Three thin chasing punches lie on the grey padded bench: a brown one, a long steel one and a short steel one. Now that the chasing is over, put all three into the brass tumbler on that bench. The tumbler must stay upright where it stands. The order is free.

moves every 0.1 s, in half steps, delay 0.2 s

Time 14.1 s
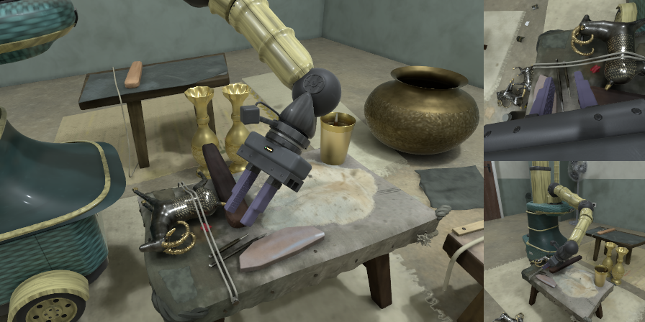C533 R494595351443568455438500578011e479517424

R488532491
R490524492
R494516493
R495512496
R496506499
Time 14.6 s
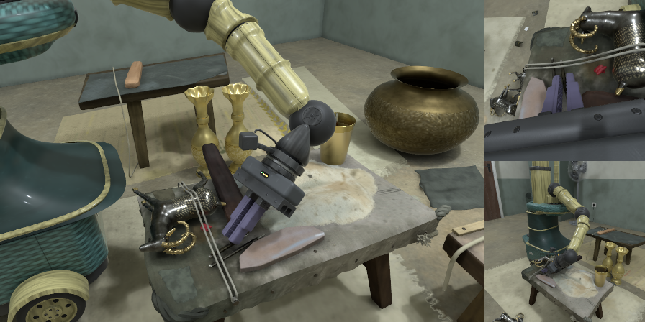C533 R491603349440565453438499578009e477524421

R498504499
hold
R498504499500500500492
hold
hold
hold
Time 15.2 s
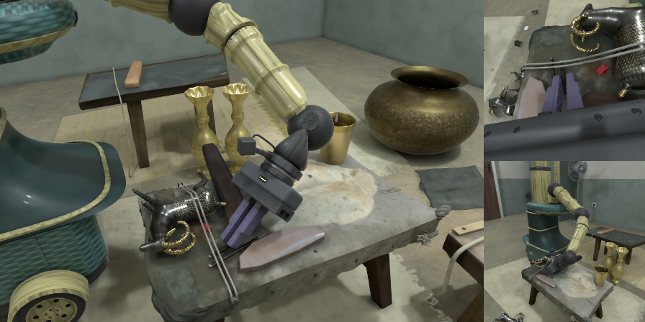C533 R491604349440564453438500578005e477525421

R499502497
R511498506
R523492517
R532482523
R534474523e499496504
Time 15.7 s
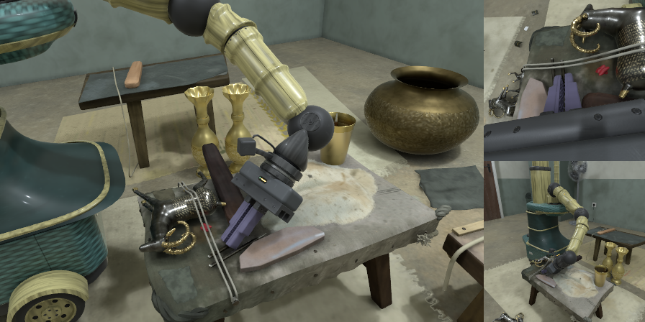C533 R492604350440565453438499578005e477524420

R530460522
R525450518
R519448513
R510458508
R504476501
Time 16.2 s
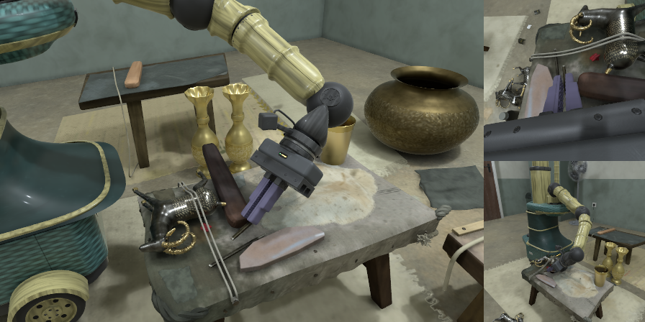C533 R500594355440565453438499578006e478519423

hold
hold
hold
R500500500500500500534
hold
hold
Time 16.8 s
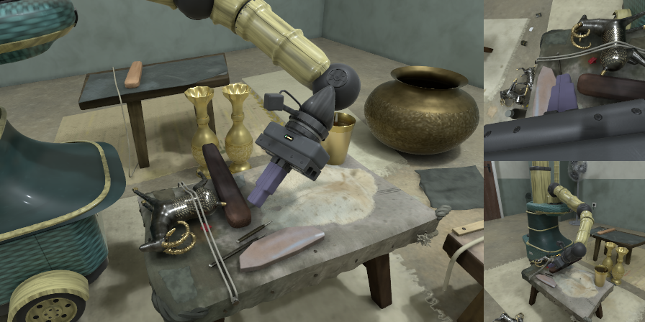C533 R501590356440565453438499578000e479517424

hold
hold
hold
R508518507504500495476
R516538514507500492500
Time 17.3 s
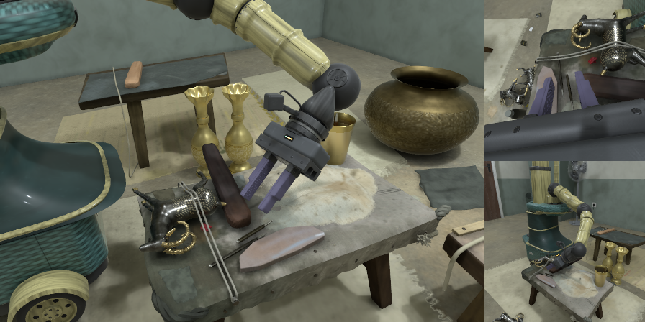C533 R501590356440565453438499578034e479517424

R518546515505498491500
R516546514505498491500
R506540507
R495530496
R492522493
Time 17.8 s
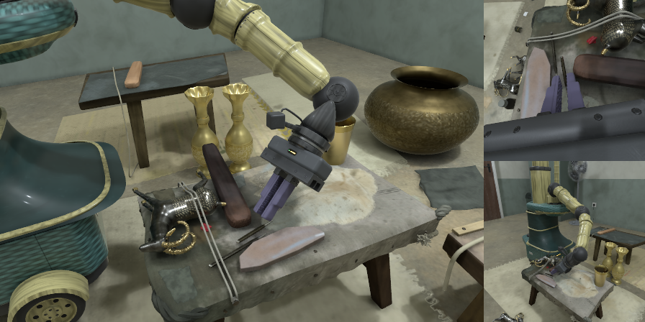C533 R505601359445571456437500578010e477522420

R494514493
R497506497
R500502500500500500497
R500502500
R499502497
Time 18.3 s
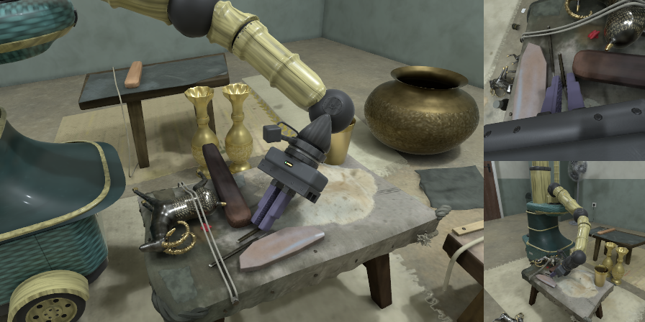C533 R504604358445571456437500578005e477525419

hold
hold
hold
hold
R500502500
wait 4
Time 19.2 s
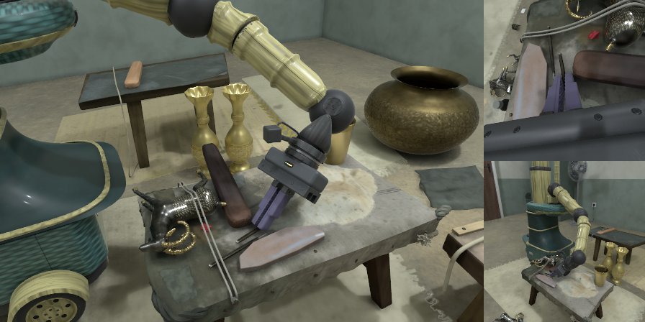C533 R504604358445571456437500578005e477525418

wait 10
R500502500501500498500
hold
R500502500
hold
hold
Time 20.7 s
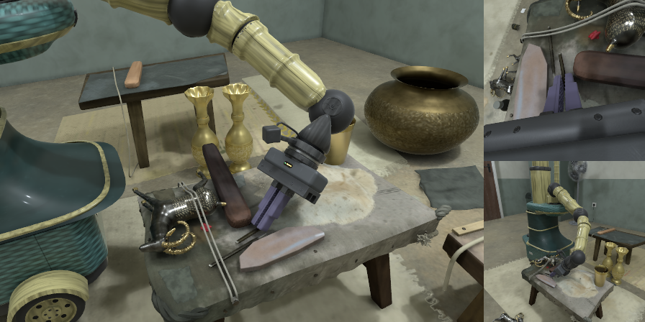C533 R503604358445571456437500578005e477524418

hold
hold
hold
hold
R501502503
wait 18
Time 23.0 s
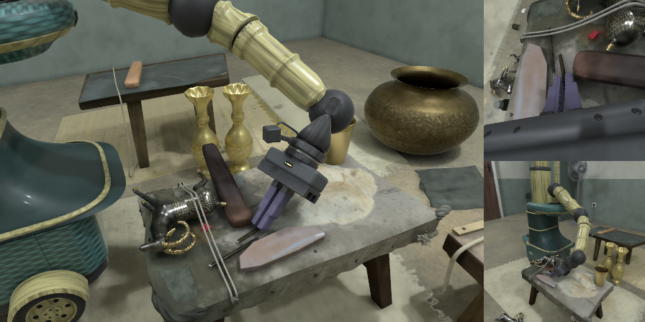C533 R504604358445571456437500578005e477525419

hold
R500500500
R500486500
R500468500
R501452498
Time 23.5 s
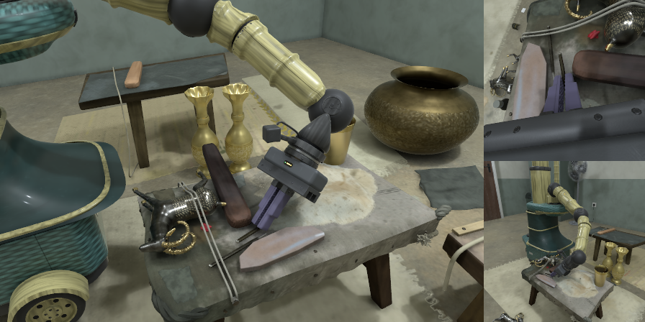C533 R503603358445571456437500578005e477524420

R498446499
R500448500
R500458500
R500476500
hold
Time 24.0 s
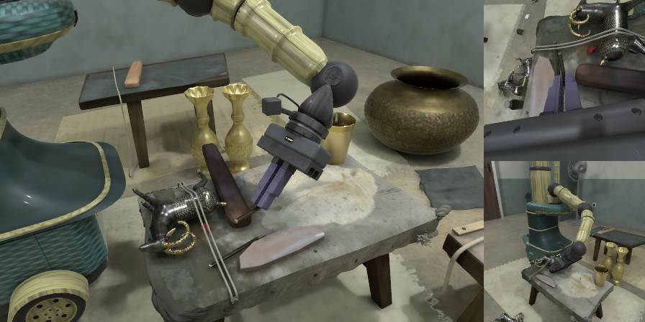C533 R504590358446571456437500578005e479515426

R499500502
hold
hold
hold
R504488506503498497500
R510476512509496493500
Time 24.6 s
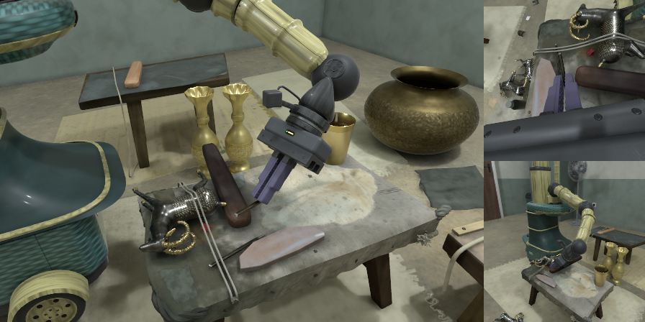C533 R504590358445571456437500578005e479514426

R520468522517492489500e504442523
R527466531523490485500e504426523
R534462540524488481500
R538462548525488479500
R545462557527488480500
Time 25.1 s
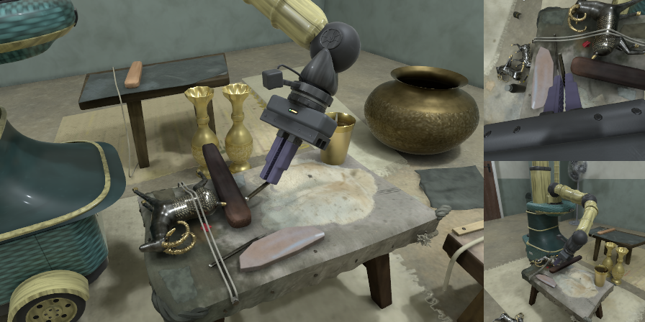C533 R510581365458584464431496572005e480499432

R548464560527486480500
R551466564527486480500
R553468569527488480500
R555472570527488480500
R555474571525486479500
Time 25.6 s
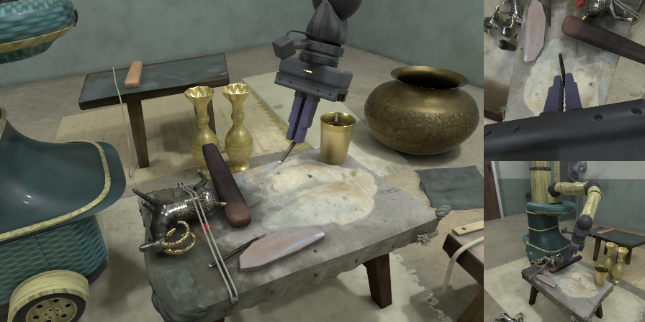C533 R522572380477596481422494562005e480484435

R553476569525486479500
R553480569527488480500
R550486566527488480500
R549488565527488480500e501476479
R543494556526488482500
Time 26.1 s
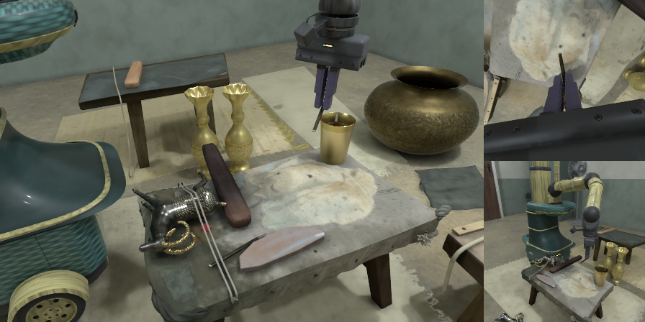C533 R538566402499600506413496550005e479472434

R536498545523488483500
R527502536516492487500
R520502527507496492500
R511502517503498497500
R504502508
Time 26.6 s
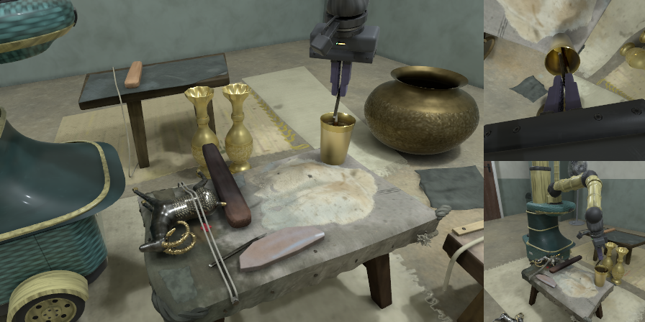C533 R547565413511597523409500542005e479471430

hold
hold
hold
hold
R498498495
R498498493
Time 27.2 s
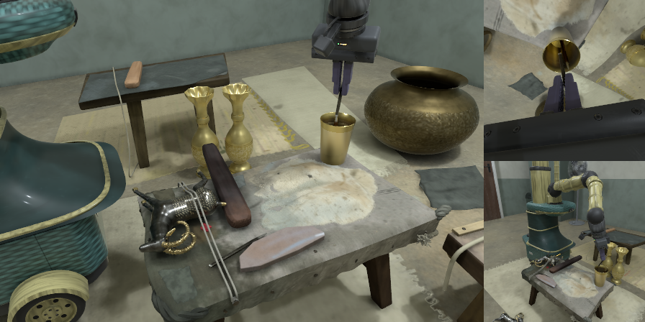C533 R548566415511596524409501542005e479471430

hold
hold
hold
R500514500505500498500
R502530501512500496500
R502546501512500496500
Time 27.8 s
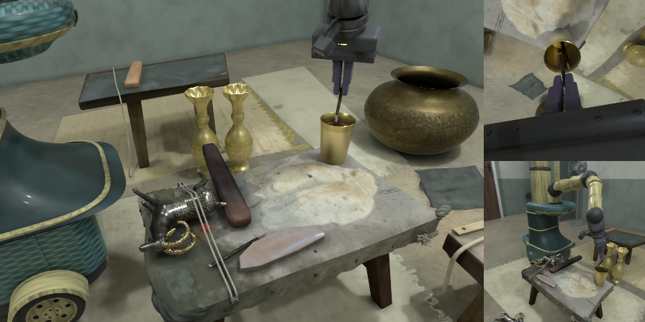C533 R548567414512596525409501542005e480472429

R501552503508500496500
R499554502
R500550500
R500542500
R501536498
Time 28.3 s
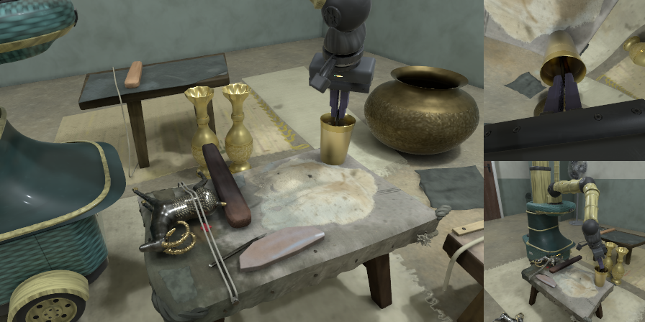C533 R548579414514594531409500542005e481479425

R501530498
R500526500501500498506
R500514500
hold
hold
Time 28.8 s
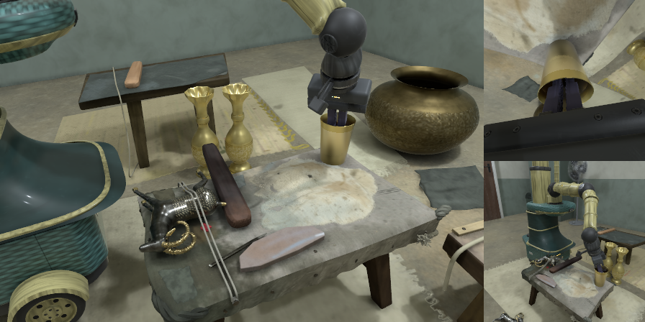C533 R548588414515594531409500542011e482487423

hold
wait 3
R500498504
hold
hold
hold
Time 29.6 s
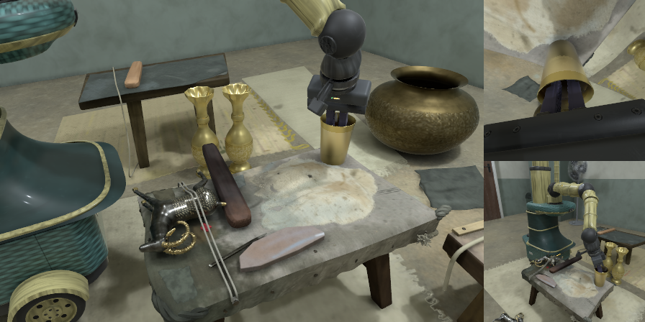C533 R548588415515594531409500542011e482487423

R500480500
R500458500
R501440498497500503500
R498438495493502506500
R492452488485506512500
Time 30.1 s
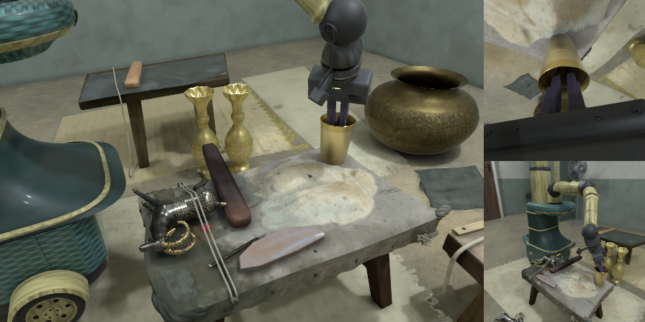C533 R548582414515594531409500542011e482483424

R481470476479510518504
R471482464475510521500
R464484453473510522504
R457490444473510522500
R450494434473510522504
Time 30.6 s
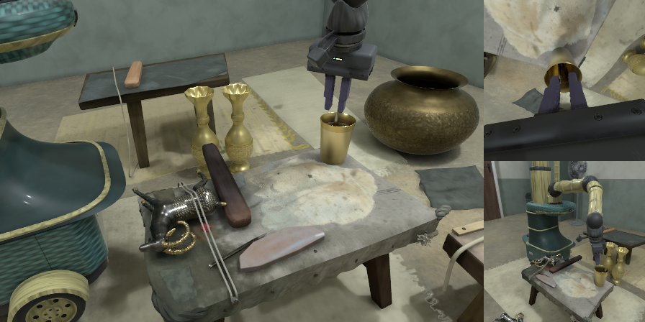C533 R542572407500599511413495550019e480478432

R442498427473510522500
R439502424473512520503e500512506
R434506418473512520500e501518503
R433508416473510522503e502528501
R432512417475510523500e504536495
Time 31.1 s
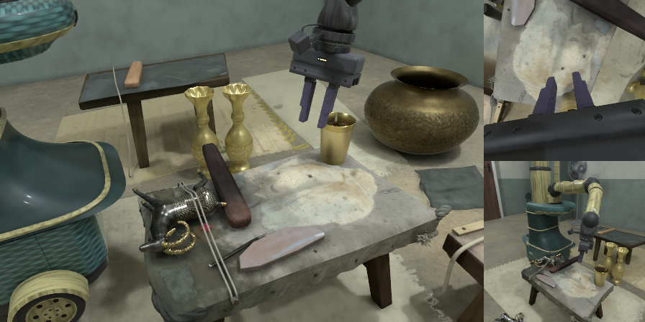C533 R528572389483598489420492559026e480480434

R432516417475510521504e506540489
R434520418473510520500
R436522419473510522500
R439526424473510522500
R443526430473510522500
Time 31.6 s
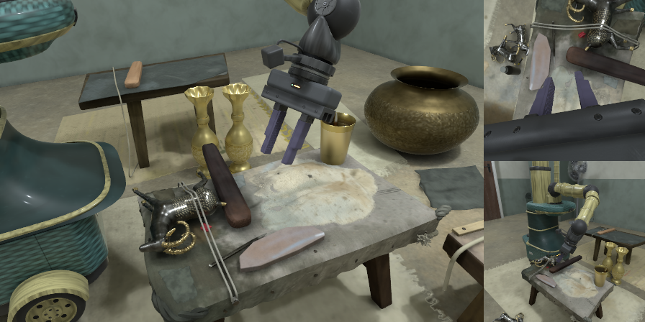C533 R508577363459585467429492570033e481494432

R448528438473510520500
R456532445473510520500
R467534458475510521500
R472534466479510518500
R482532479485506512500
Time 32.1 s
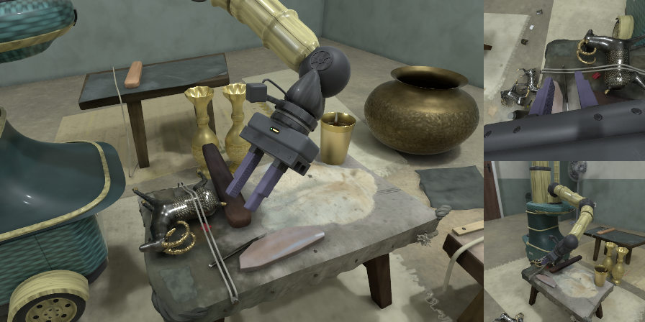C533 R494585348440565454437497578033e479514424

R492530488492502505500
R497518497
hold
hold
R500500500
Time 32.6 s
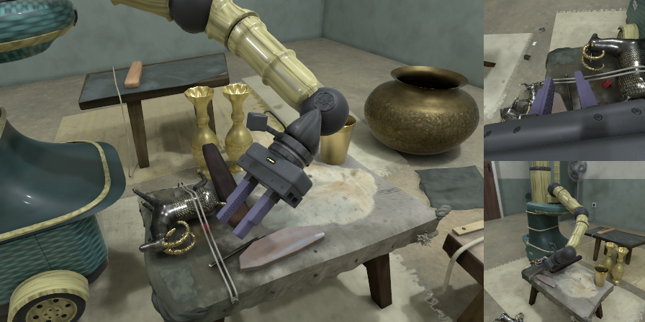C533 R492591344435558451439500580033e477523419

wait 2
R501516503500500500477
R501534503
R500542500
R500538500
R497532497
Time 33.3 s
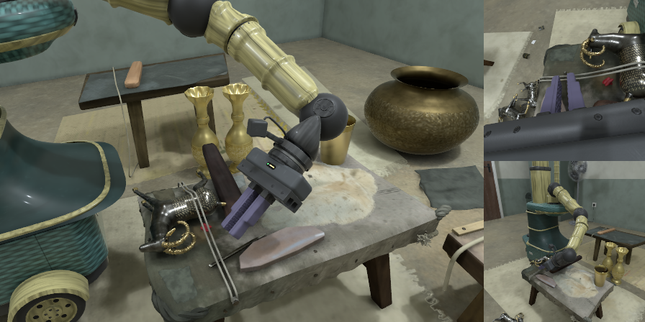C533 R492596345435558451439500580010e476527416

R496526494
R495518496
R495512496
hold
hold
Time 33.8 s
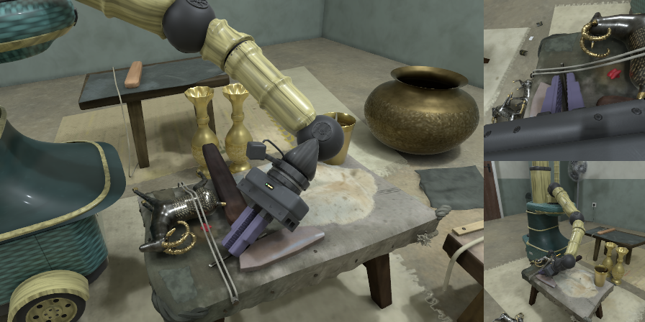C533 R491603344435558451439500580010e475531413

R500502500501500498490
hold
hold
hold
R502502501
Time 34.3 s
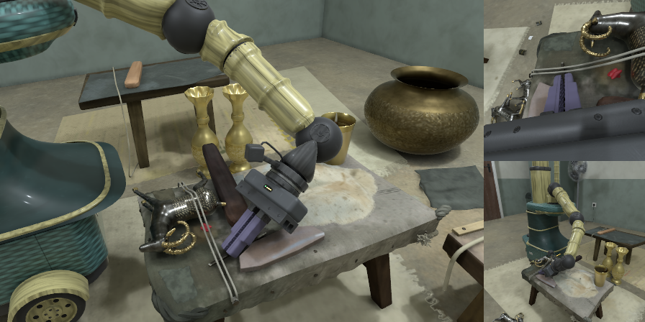C533 R491604344435558451440500580004e475531413

R509500510
R518498521500500500500
R524486528
R523472525
R518454520
R514442514
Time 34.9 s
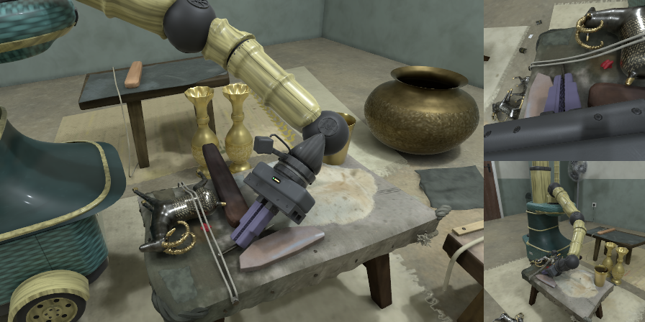C533 R495601349435558451440500580004e475529414

R511446510e513460528
R506460507
R503478503
R502492501
R500498500
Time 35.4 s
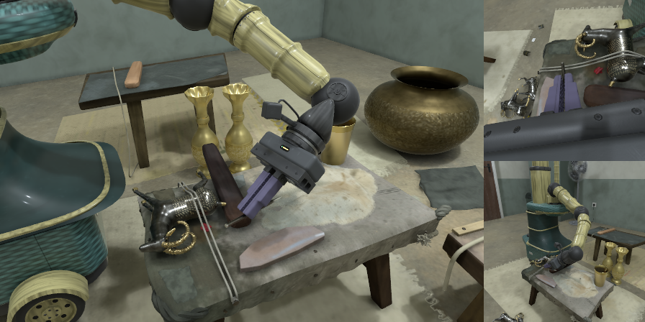C533 R498589351435558451439500580004e478521420

hold
hold
R499500497
hold
R500498500501500498500
R506488507504500495500
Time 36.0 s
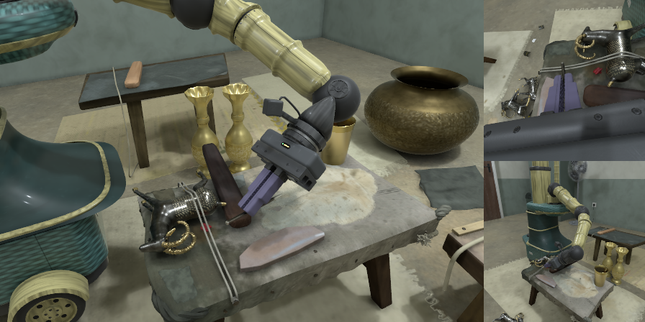C533 R498589351435558451439500580004e478521420

R513476516510498491500
R520468527516494485500
R529466536520492480500
R538466546524492477500
R544466555526492476500
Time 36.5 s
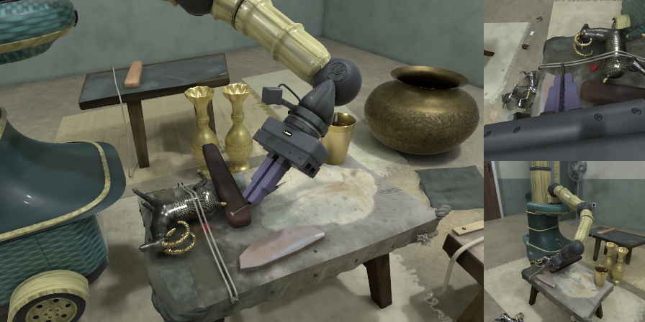C533 R501584355442568455437498578004e480510428

R549464563526490476500
R553468569525490477500
R556470572525492477500
R558472575526492476500e495432513
R561474576526492476500
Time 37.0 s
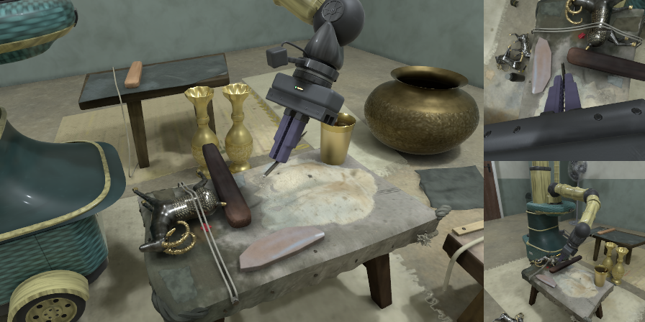C533 R513576370462587468430496572004e480494434

R563476579526492476500
R561482576526492476500
R560484575526492476500
R557488570526490476500
R554492567526490476500
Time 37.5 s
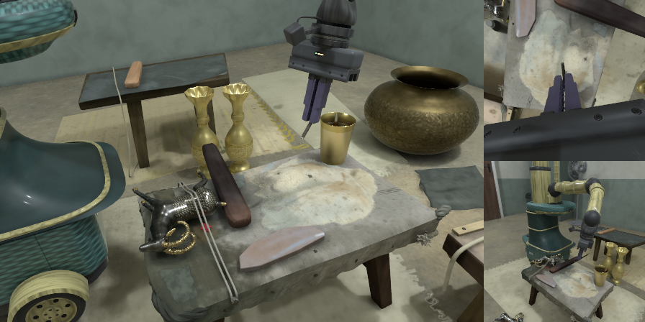C533 R532569394487599491423496564004e479478437

R548496560524492475500
R540500553521494478500
R532502542516496487500
R521504529509496493500
R511504517
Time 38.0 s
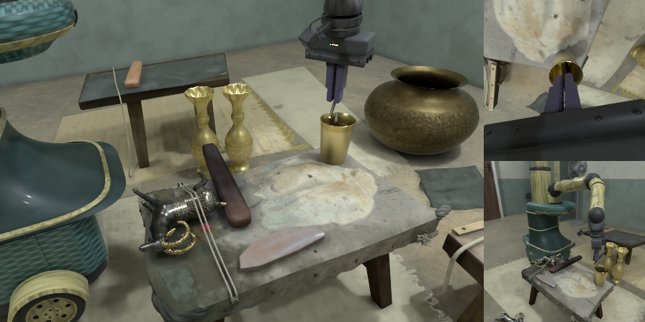C533 R545567409508599510419500558004e478474436

hold
hold
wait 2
R500502500
R500518500
R502536501
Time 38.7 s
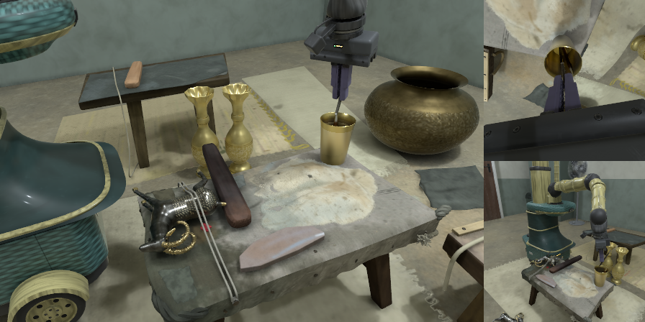C533 R548568413511598515418500557004e479475435

R502548501
R500554500
R500554500
R500548500
R500540500
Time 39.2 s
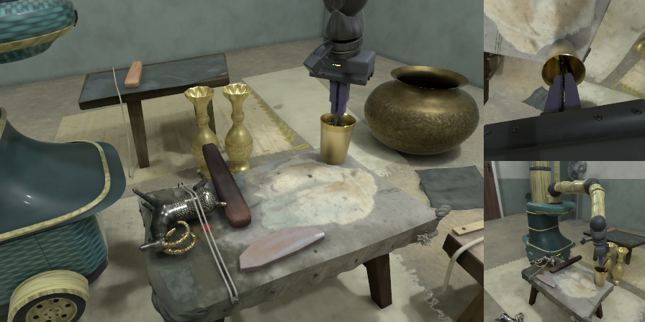C533 R548580413510598515418500557004e480484434

R502534501
R500530500
R500524500500500500510
R498512499500500500506
hold
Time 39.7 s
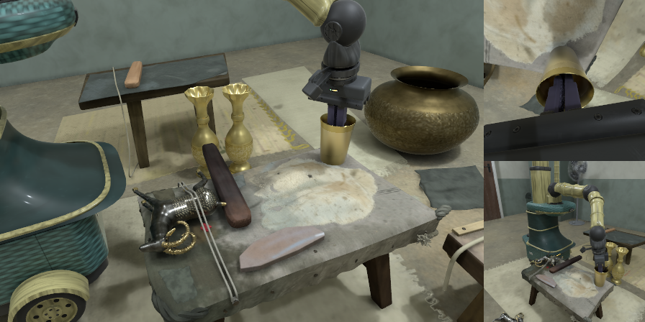C533 R548590414510598514418500557004e481492432

R499498502500500500500
R501498503
hold
hold
R500500500
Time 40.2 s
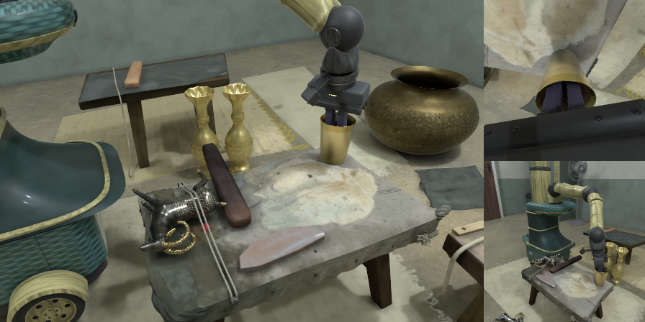C533 R548591413510598514418500557010e481492432

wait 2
R499500497
R499490497
R501472498
R500452500
R500436500e498450506
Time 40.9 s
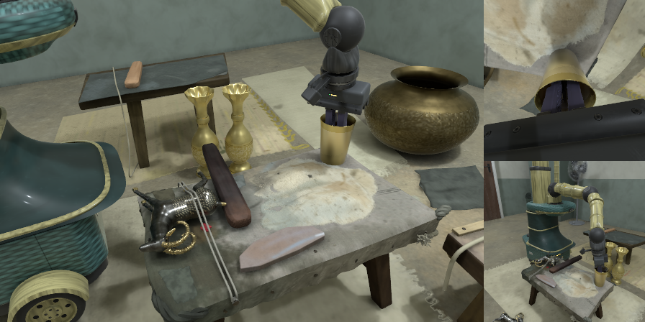C533 R548590413510598514418500557010e481490432

R496424500500500500518e492436510
R489416500
R476414502500500500531
R456422499
R441432499499500502516
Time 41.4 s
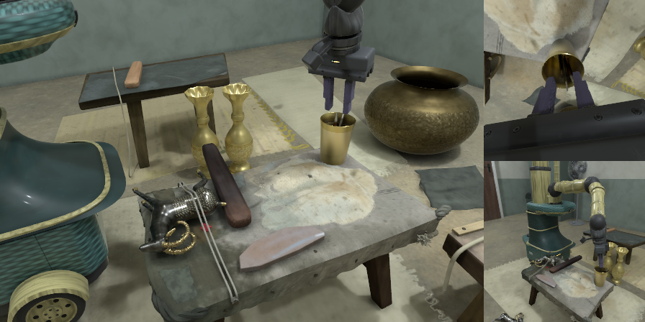C533 R546570414511598515418501557039e478472436

R432446498
R437462498502500501505
R451476499
R470488500499500502500
hold
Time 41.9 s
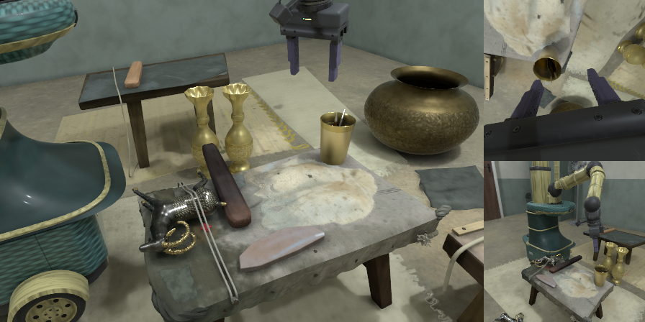C533 R530555413511598515418500557070e470454443

hold
hold
hold
hold
R500500500
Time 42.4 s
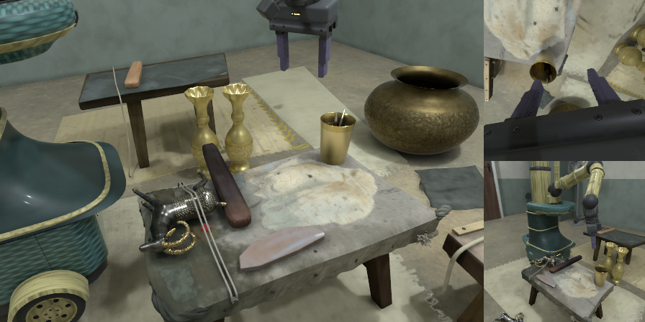C533 R528554414510598515418500557070e469453444

R501500496
R502500494
hold
hold
hold
